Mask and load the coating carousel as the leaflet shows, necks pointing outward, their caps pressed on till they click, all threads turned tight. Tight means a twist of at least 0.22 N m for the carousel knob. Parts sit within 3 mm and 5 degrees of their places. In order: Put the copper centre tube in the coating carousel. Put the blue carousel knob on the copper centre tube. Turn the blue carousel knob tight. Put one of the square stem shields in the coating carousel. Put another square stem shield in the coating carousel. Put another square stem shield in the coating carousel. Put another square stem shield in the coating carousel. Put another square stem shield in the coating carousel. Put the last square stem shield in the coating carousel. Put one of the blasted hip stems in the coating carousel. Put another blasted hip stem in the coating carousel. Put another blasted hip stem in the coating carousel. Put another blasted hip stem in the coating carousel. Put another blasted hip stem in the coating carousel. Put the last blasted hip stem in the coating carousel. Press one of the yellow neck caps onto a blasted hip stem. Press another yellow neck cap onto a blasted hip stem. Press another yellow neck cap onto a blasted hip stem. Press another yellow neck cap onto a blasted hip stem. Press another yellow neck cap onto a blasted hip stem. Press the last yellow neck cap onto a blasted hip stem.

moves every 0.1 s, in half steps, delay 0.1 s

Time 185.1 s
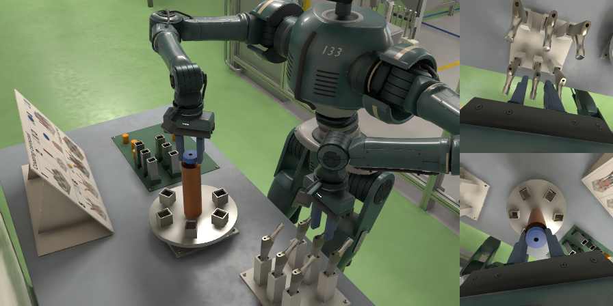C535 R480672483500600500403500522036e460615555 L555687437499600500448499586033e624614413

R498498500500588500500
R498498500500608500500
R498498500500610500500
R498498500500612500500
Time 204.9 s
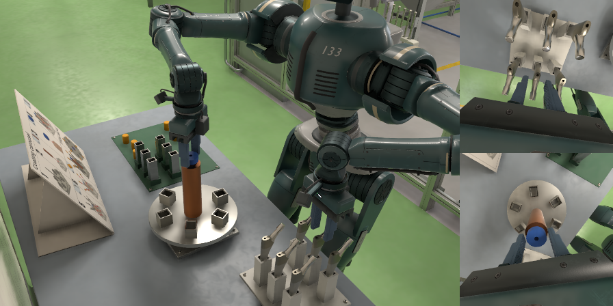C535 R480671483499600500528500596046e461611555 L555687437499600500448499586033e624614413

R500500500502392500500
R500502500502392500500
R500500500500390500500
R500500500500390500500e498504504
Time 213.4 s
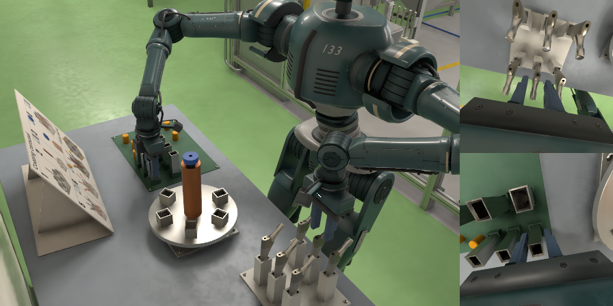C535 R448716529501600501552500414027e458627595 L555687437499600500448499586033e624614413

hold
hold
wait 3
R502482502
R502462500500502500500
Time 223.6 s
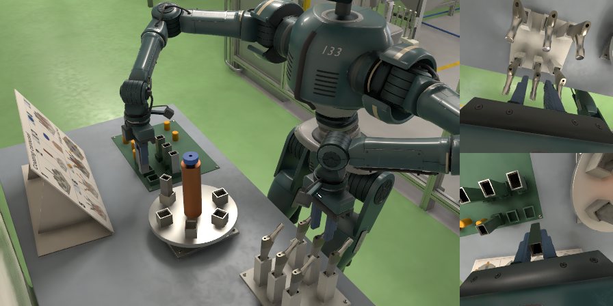C535 R443700520500600501551501414019e457621589 L555687437499600500448500586033e624614413

R519468404
R523468406
R527468406
R535468408
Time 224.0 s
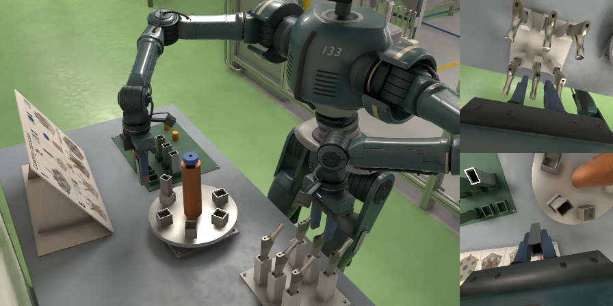C535 R447693498500600501551501414019e457619570 L555687437499600500448500586033e624614413

R545468412e521486420
R555478423e523488428
R559492435e525492436
R542520456e518508454
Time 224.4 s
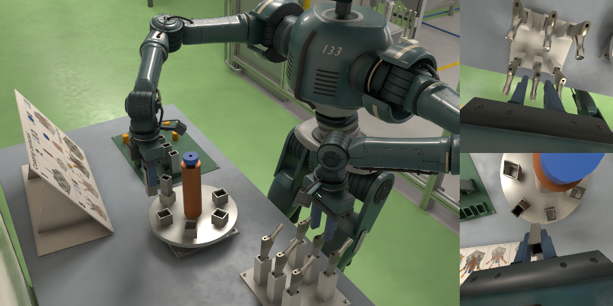C535 R457687479500600501551501414019e461617552 L555687437499600500448500586033e624614413

R520538478
R506530494
R500514500
R500504500
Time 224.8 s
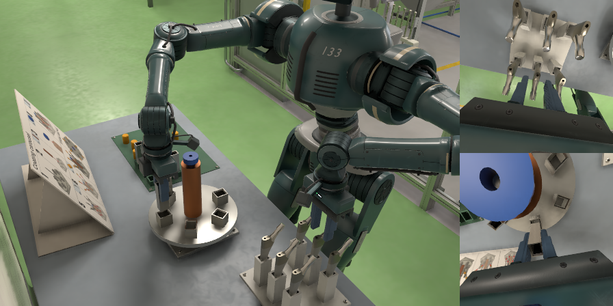C535 R463692473500600501551501414019e464620545 L555687437499600500448499586033e624615413

hold
hold
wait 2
R500506500500498500500
R500514500
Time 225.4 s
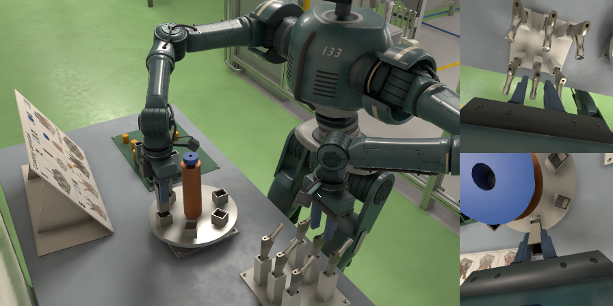C535 R463693473500600501551501414019e464620545 L555687437499600500448499586033e624615413

R500518500
R500518500
R500520500
R500522500
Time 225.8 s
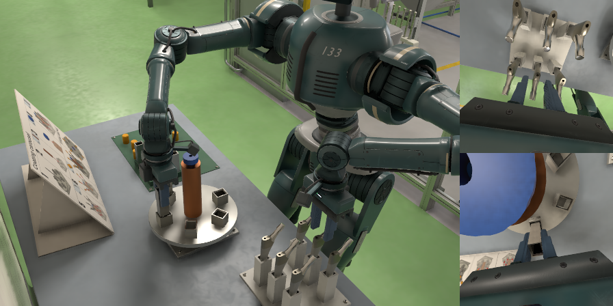C535 R463697473500600501552501414019e464622545 L555687437499600500448499586033e624615413

R500524500
R500526500
R500522500
R500516500
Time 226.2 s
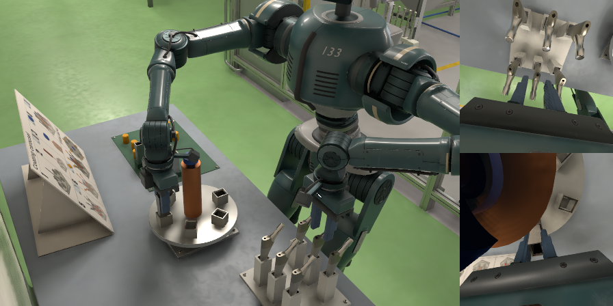C535 R463702473500600501552501414019e465625544 L555687437499600500448499586033e624615413

R500508500
hold
hold
R500506500500500500513
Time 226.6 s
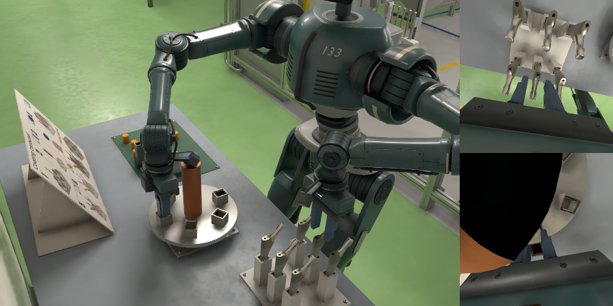C535 R463704473500600501552501414019e465626544 L555687437499600500448499586033e624615413

hold
hold
hold
R500488502
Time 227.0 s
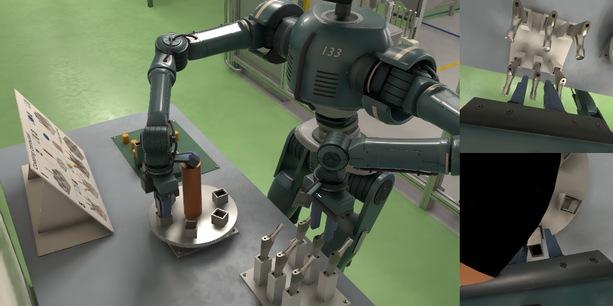C535 R463705473500600501552501414032e465627544 L555687437499600500448499586033e624615413

R500468502
R496444504
R490424508
R474436528
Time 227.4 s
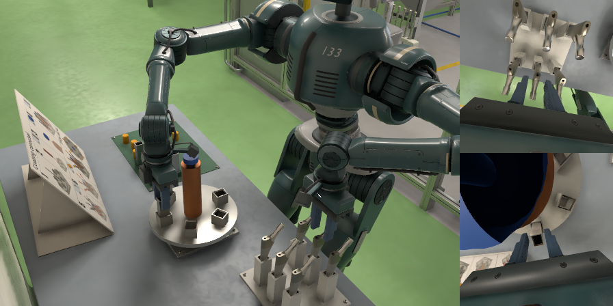C535 R462696473500600501552501414032e464623545 L555687437499600500448499586033e624615413

R453470556
R441494577
R443502587
R451504592
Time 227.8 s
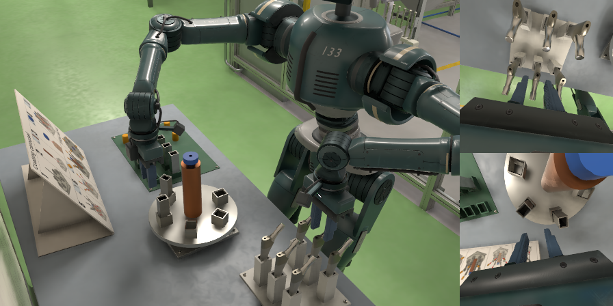C535 R452689486500600501552501414032e460618557 L555687437499600500448499586033e624615413

R457504596
R463504598
R469506600e499492592
R473506602
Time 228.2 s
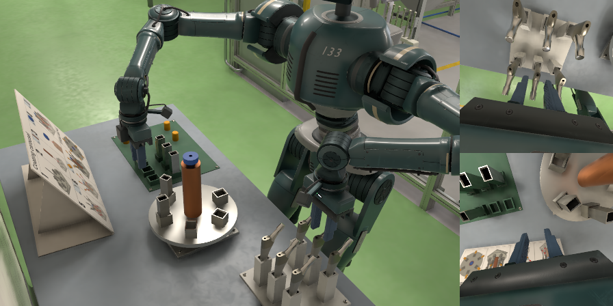C535 R443690508500600501552501414032e456618577 L555687437499600500448499586033e624615413

R477502600
R479504602
R481506602
R485512600
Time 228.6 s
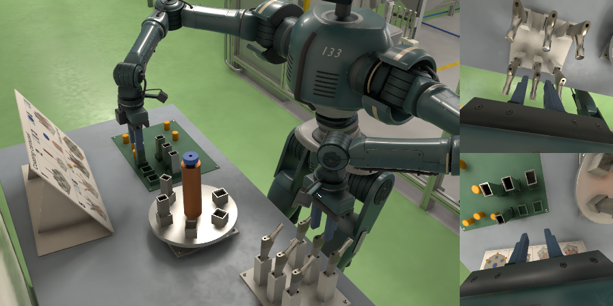C535 R438691530500600501552500414032e459618597 L555687437499600500448499586033e624615413

R485522596
R487534576
R492544548
R496540522e504504508
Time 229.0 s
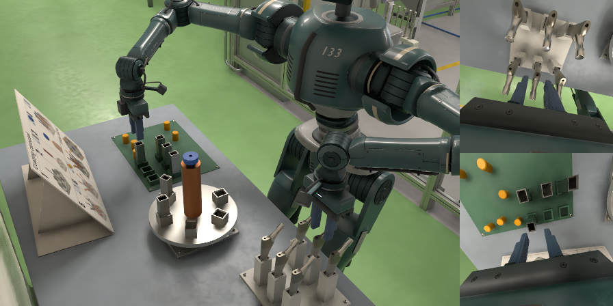C535 R435697548500600501552500414032e464621613 L555687437499600500448499586033e624615413

R498522508
R500508502
hold
hold
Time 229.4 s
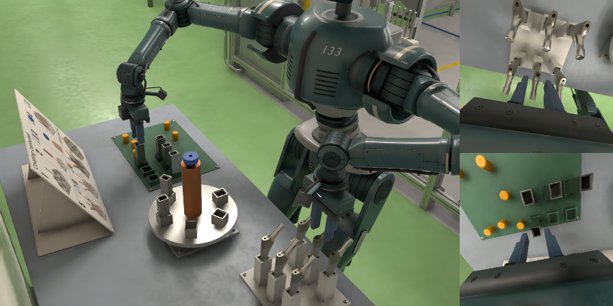C535 R435701550500600501552501414032e465621614 L555687437499600500448499586033e624614413

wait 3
R500516500
R500534500
R500548500
R500552500
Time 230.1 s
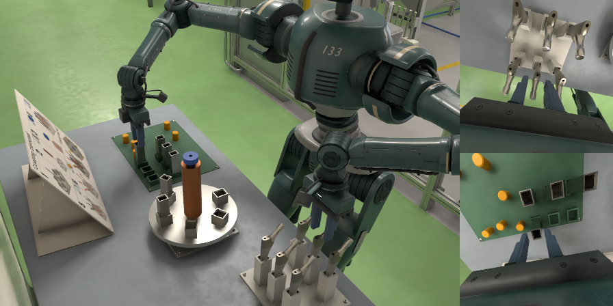C535 R435705550500600501552501414032e464623613 L555687437499600500448499586033e624614413

R500544500
R500534500
R500518500
hold
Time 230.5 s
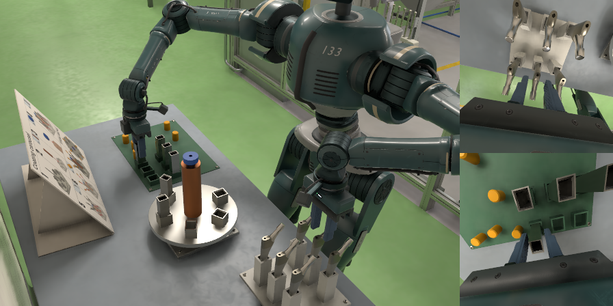C535 R435715550500600501552501414032e463626611 L555687437499600500448499586033e624614413

hold
R500500498500502500468
hold
R500500500
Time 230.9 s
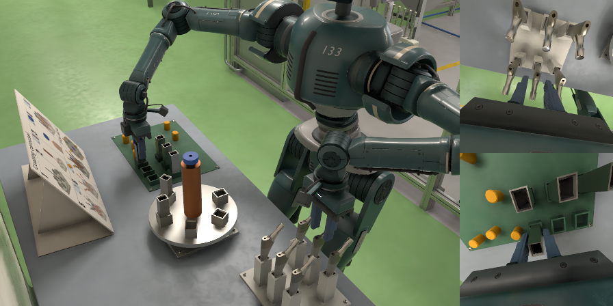C535 R435715550500600501551501414023e463626610 L555687437499600500448499586033e624614413

hold
hold
hold
R500482500
R500460498500498500500
